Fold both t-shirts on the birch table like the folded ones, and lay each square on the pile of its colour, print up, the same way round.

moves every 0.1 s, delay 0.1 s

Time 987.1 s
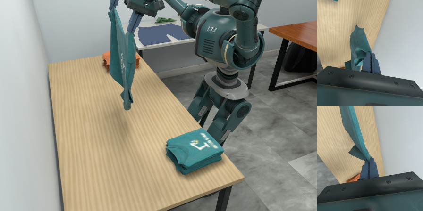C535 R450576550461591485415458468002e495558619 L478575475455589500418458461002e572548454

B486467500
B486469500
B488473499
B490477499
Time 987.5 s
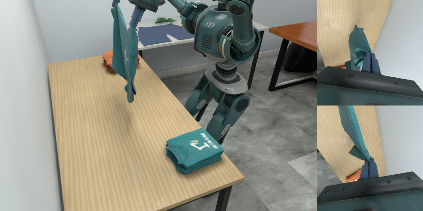C535 R451576567461591485415458468002e497558638 L479575493455589500418458461002e573548473

B492481500
B493486500
B496491500
hold
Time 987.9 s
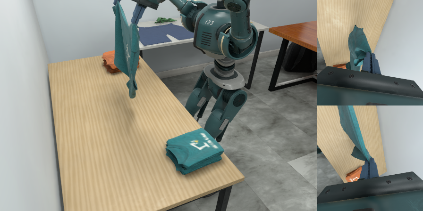C535 R451576575461591485415458468002e497558646 L479575500455589500418458461002e573548480

hold
hold
hold
hold
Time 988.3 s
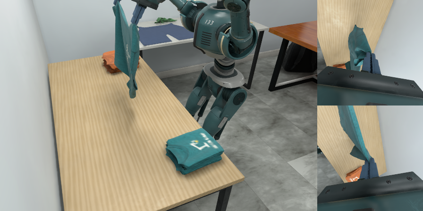C535 R451576574461591485415458468002e497558645 L479576499455589500418458461002e573548480

hold
hold
hold
hold
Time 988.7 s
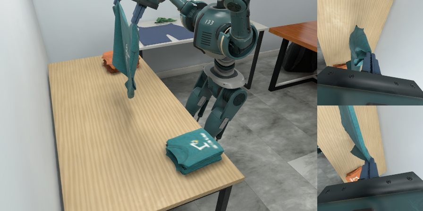C535 R451576574461591485415458468002e497558646 L479575500455589500418458461002e573548480

hold
R513501502501500498500 L513500501501501498500
R527502503501501496500 L526501502501502496500e514504489
R533502504502501496500 L531500502501502495500e514507485
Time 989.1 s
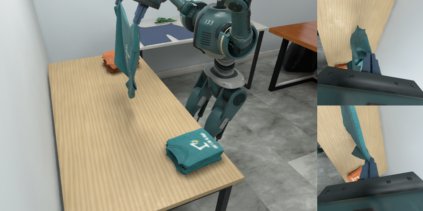C535 R457576575463592486414460469002e498558647 L484576500457590501416461462002e576548478

R533502504502500495500 L530500501502502495500
R531503504502500494500 L529501501502502495500
R531503505502501494500 L530500502501502495500
R531502505501501495500 L530500502501501495500
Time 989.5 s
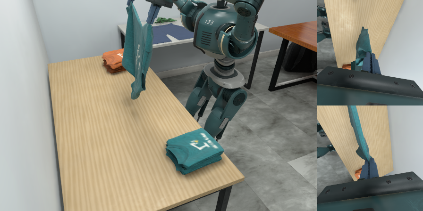C535 R469577577469594489411467468002e499556650 L496576501463593504413467463002e582550474

R531502504501501495500 L530500502502501495500
R531503504502501495500 L529501502502502495500e510510489
R532503504502501495500 L529501502501502495500
R532502504502500495500e507494504 L529501501501502494500
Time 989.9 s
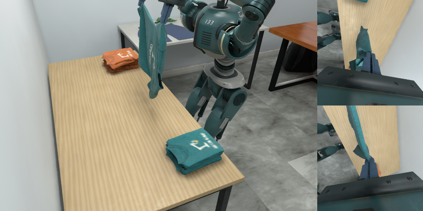C535 R483579579475596491409474469002e501555652 L509576502470595507410474465002e588553469

R532502504502500495500 L530500502502502494500
R531502504502501495500 L531500502502502495500
R531503504502501494500 L530500502502502495500
R532503504501501494500 L529500502501502495500
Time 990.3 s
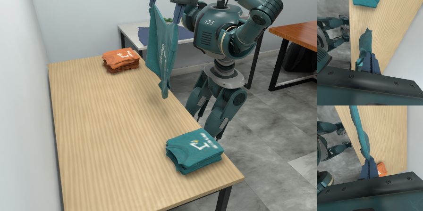C535 R497580581482598494407481469002e503553653 L523576502477597510408482467002e594556466

R531502504501501495500 L529500502501502495500
R531502504502501495500e507494501 L530500502502502495500
R532502504502501495500e508493501 L530500501502502495500
R532502504502501495500e506494501 L530500502502502495500e509510493
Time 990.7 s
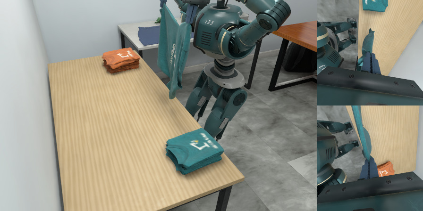C535 R513581583490599497405490471002e506551654 L537577503485598514405490469002e602560463

R529502504501500495500e505495500 L528500502501502495500e506511493
R517502502501500497500 L516501501
R505501501 L505500500
R500500500500500499500 L500500500500500499500
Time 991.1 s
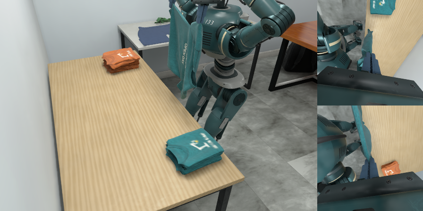C535 R521582584494600499404494471002e508549654 L545577504489598515405494471002e604563461

hold
hold
hold
hold
